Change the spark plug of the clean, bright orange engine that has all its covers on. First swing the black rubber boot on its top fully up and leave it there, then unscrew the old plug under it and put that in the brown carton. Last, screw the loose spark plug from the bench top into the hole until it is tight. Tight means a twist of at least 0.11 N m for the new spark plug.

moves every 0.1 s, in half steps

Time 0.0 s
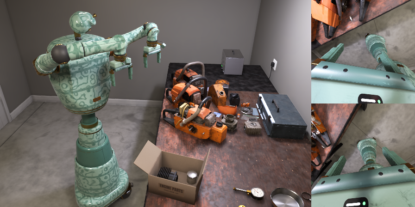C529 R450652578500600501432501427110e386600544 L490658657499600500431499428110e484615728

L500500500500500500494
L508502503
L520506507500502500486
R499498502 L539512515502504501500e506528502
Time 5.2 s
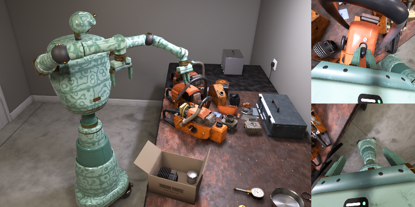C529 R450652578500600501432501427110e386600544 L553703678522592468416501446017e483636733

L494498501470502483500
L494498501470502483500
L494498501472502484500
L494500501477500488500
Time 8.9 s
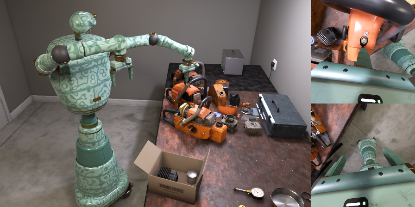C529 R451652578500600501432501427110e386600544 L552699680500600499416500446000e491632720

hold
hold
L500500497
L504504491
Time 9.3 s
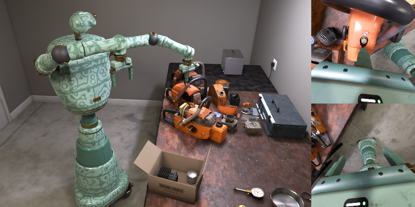C529 R450652578500600501432501427110e386600544 L552699679500600499416500446000e492632719

L509506484
L510504483500506500514
L507502488500540500500
L501500496500578500500
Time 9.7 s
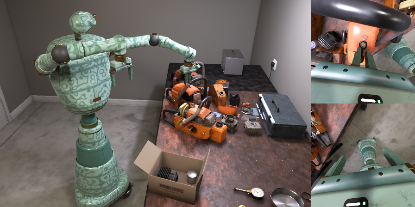C529 R450652578500600501432501427110e386600544 L553701676500600500410500457014e493632716

L500498500502594501500
L499498502502598501500
L501498498500598500500e499500502
L501500498500596500500
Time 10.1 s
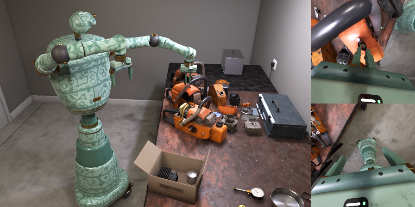C529 R450652578500600501432501427110e386600544 L554701676500600500404500528014e493633716

L500498497499596502500
L498500499500598503500
L500500500502598501500
L500498500500590500500
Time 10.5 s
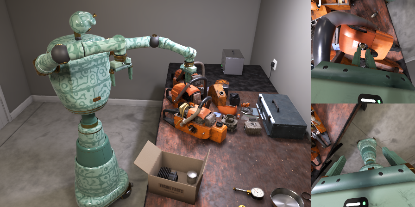C529 R450652578500600501432501427110e386600544 L554701676499600500440500580014e494634715

L498498499500556500500
L497498500500520500500
hold
hold
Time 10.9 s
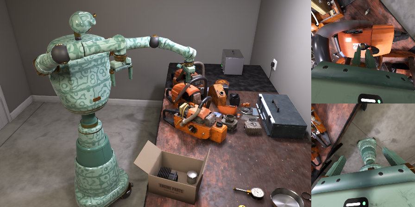C529 R450652578500600501432501427110e386600544 L554700676500600500470500595014e494635715

L503510500
L503520500
L500526500e501498496
L499526502e500498497
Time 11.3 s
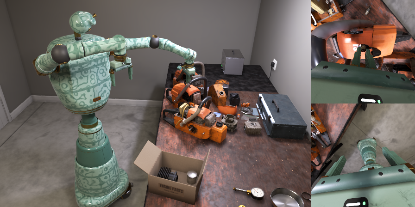C529 R450652578500600501432501427110e386600544 L554704676500600500470500595014e494635714

L500522500e500506497
L500522500
L500520500
L500516500
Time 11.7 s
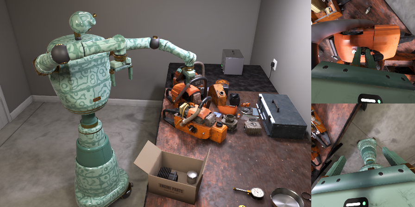C529 R450652578500600501432501427110e386600544 L554708676500600500469500595014e494637713

L500516500500500500486
hold
L499516502
hold
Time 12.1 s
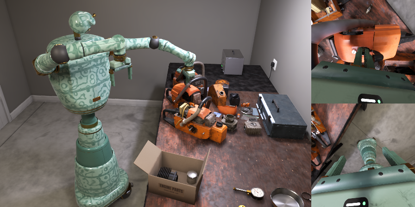C529 R450652578501600501432501427110e386600544 L554708676501600499470501595008e494637714

L499516502500492503500
L500516500500476503500
L500516500502458501500
L500516500502446501500
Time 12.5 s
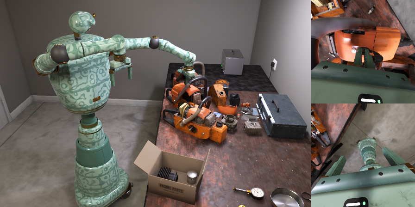C529 R450652578501600501432501427110e386600544 L554708676501600499460501592008e494637714

L500516500500442503500
L500516500499438502500
L500516500500448500500
L500516500500474503500
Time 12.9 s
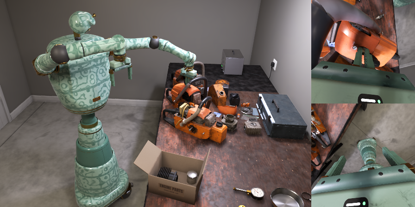C529 R450652578501600501432501427110e386600544 L554708676501600500424501565008e494636713

hold
hold
hold
L500506500500500500510
